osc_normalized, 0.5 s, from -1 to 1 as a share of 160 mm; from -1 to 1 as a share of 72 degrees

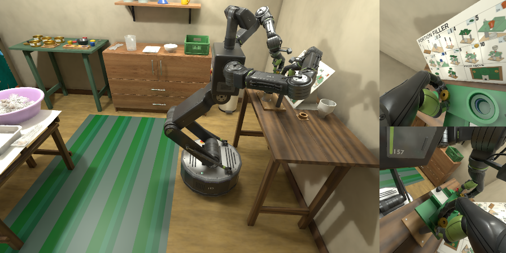R 370 -84 982, 0 -1 -100, -33 95 -1, 19, tips 18 30 124, 24 62 124, 6 66 124, -10 40 59, -21 40 53. L 368 91 983, 1 1 -100, -76 -65 -1, 19, tips 15 -29 124, 23 -65 125, 7 -61 125, -10 -40 60, -21 -40 55. Base. Camera -157 -1244 1476, -2 80 -60, 100 5 3

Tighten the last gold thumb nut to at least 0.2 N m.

[-0.003, 0.006, -0.002, 0.003, 0.001, -0.719, 0.89, 0.007, 0.000, 0.001, 0.000, 0.000, 0.000, 0.000, 0.000, 0.000, -0.006, 0.010, -0.013, -0.002, 0.005, -0.006, 0.011, 0.007, 0.002, 0.003, 0.004, -0.716, 0.92, -0.008, 0.002, 0.002, 0.000, 0.000, 0.000, 0.000, 0.000, 0.000, 0.001, -0.007, -0.016, -0.004, -0.002, -0.013, 0.000, 0.000, 0.000]
